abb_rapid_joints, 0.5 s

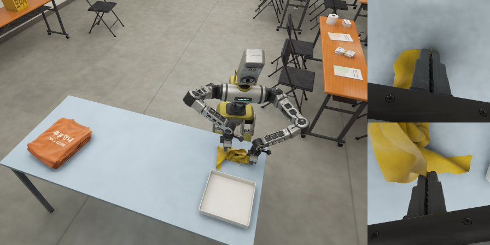R joints 120 27 -123 109 -69 66 -23, 403 -102 117, 0 0 -100, 100 3 0, 1. L joints 91 27 -108 99 91 -74 -33, 417 89 13, -5 1 -100, 97 -24 -5, 2. Torso joints 356. Base. Camera 1441 -289 1430, -69 -6 -72, -10 100 1
T_ROB_R: MoveAbsJ [120.3,27.2,-123.4,108.9,-68.6,65.6,-22.6], vmax, fine, tool0;
T_ROB_R: g_MoveTo 1.2;
T_ROB_L: MoveAbsJ [91.3,27.2,-108.4,99.2,90.7,-73.8,-32.6], vmax, fine, tool0;
T_ROB_L: g_MoveTo 1.9;
Set_torso [356.5];
Set_base [0.0,0.0,0.0];

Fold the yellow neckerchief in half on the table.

T_ROB_R: MoveAbsJ [120.3,27.3,-123.2,108.8,-68.6,65.9,-22.6], vmax, fine, tool0;
T_ROB_R: g_MoveTo 3.0;
T_ROB_L: MoveAbsJ [94.9,27.8,-107.6,100.6,93.9,-75.8,-32.7], vmax, fine, tool0;
T_ROB_L: g_MoveTo 1.2;
Set_torso [355.6];
Set_base [-0.2,0.0,0.0];
